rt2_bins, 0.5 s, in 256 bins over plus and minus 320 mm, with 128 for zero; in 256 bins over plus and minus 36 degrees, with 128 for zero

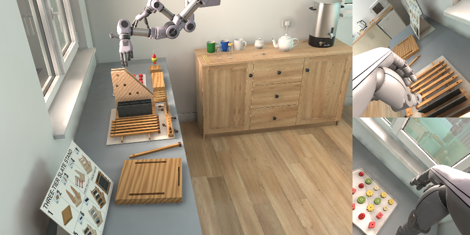R 400 -276 396, 8 -2 -100, 100 0 8, 96, tips 15 -12 123, 26 105 124, 5 106 125, -16 106 122, -40 102 103. L 619 341 373, 0 0 -100, -18 -98 0, 24, tips 15 -27 125, 22 -67 125, 5 -66 125, -11 -40 66, -27 -38 59. Base. Camera 807 2275 1083, -21 -84 -50, -96 27 -6

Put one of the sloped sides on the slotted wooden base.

0 128 128 128 128 128 128 0 128 128 128 128 128 128 128 128 128 128 128 128 128 128 128 128 128 128 128 128 128 190 128 128 128 128 128 128 128 128 128 128 128 128 128 128 128 126 106 130
